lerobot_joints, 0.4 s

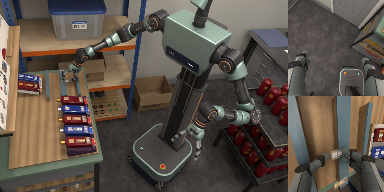R joints -3 49 67 44 -45 17, 455 -648 57, 40 -24 -88, 76 -45 47, 30, tips 0 -24 146, 12 23 147, -12 23 147. L joints -10 41 137 32 -92 119, 421 309 252, 43 0 -90, 0 -100 0, 126, tips 0 75 145, 12 -74 147, -12 -74 147. Torso joints 825. Base. Camera 1190 548 1331, -58 -41 -71, -68 73 13
{"right_j1.pos": -3.4, "right_j2.pos": 48.7, "right_j3.pos": 67.1, "right_j4.pos": 43.6, "right_j5.pos": -44.8, "right_j6.pos": 16.9, "right_grip.pos": 24, "right_thumb_x.pos": 0.0, "right_thumb_y.pos": -24.3, "right_thumb_z.pos": 145.6, "right_index_x.pos": 11.5, "right_index_y.pos": 22.5, "right_index_z.pos": 146.7, "right_middle_x.pos": -11.5, "right_middle_y.pos": 22.6, "right_middle_z.pos": 146.6, "left_j1.pos": -10.4, "left_j2.pos": 40.8, "left_j3.pos": 136.8, "left_j4.pos": 31.9, "left_j5.pos": -92.5, "left_j6.pos": 118.6, "left_grip.pos": 100, "left_thumb_x.pos": 0.0, "left_thumb_y.pos": 75.1, "left_thumb_z.pos": 145.4, "left_index_x.pos": 11.5, "left_index_y.pos": -74.1, "left_index_z.pos": 146.5, "left_middle_x.pos": -11.5, "left_middle_y.pos": -74.1, "left_middle_z.pos": 146.5, "t1.pos": 825.1, "forward.pos": 0.0, "left.pos": 0.0, "turn_left.pos": 0.0}

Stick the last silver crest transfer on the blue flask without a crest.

{"right_j1.pos": -0.3, "right_j2.pos": 47.0, "right_j3.pos": 63.3, "right_j4.pos": 43.2, "right_j5.pos": -44.6, "right_j6.pos": 14.0, "right_grip.pos": 24, "right_thumb_x.pos": 0.0, "right_thumb_y.pos": -24.1, "right_thumb_z.pos": 145.6, "right_index_x.pos": 11.5, "right_index_y.pos": 23.0, "right_index_z.pos": 146.2, "right_middle_x.pos": -11.5, "right_middle_y.pos": 23.4, "right_middle_z.pos": 146.2, "left_j1.pos": -10.4, "left_j2.pos": 40.8, "left_j3.pos": 136.8, "left_j4.pos": 31.9, "left_j5.pos": -92.5, "left_j6.pos": 118.7, "left_grip.pos": 100, "left_thumb_x.pos": 0.0, "left_thumb_y.pos": 75.2, "left_thumb_z.pos": 145.4, "left_index_x.pos": 11.5, "left_index_y.pos": -74.1, "left_index_z.pos": 146.5, "left_middle_x.pos": -11.5, "left_middle_y.pos": -74.1, "left_middle_z.pos": 146.5, "t1.pos": 825.1, "forward.pos": 0.0, "left.pos": 0.0, "turn_left.pos": 0.0}
